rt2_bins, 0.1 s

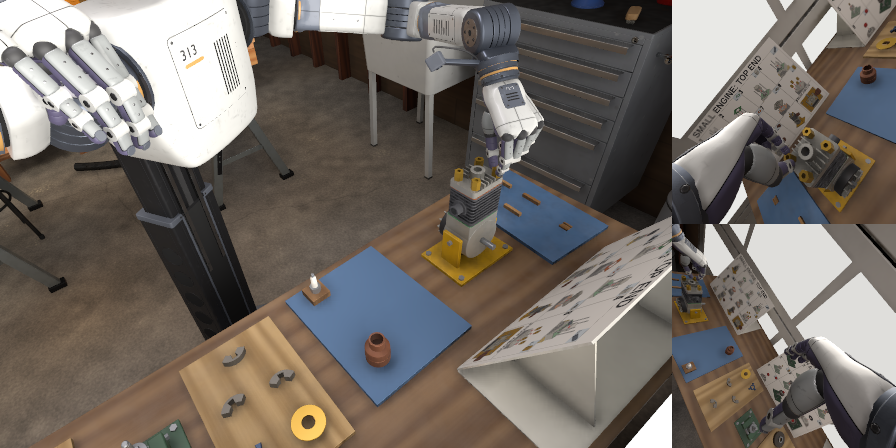R 292 -344 495, 0 0 -100, 100 0 0, 96, tips 15 -12 123, 21 106 124, 4 106 125, -13 107 122, -28 104 102. L 617 86 216, 1 0 -100, -61 79 -1, 2, tips 15 -34 124, 16 -57 125, 6 -46 62, -10 -43 56, -22 -42 51. Base. Camera 659 -577 668, -37 65 -67, 91 41 -10

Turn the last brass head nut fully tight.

0 128 128 128 128 128 128 0 128 128 128 128 128 128 128 128 128 128 128 128 128 128 128 128 128 129 129 128 131 242 128 130 128 128 126 128 128 128 128 128 128 128 128 128 128 128 128 128
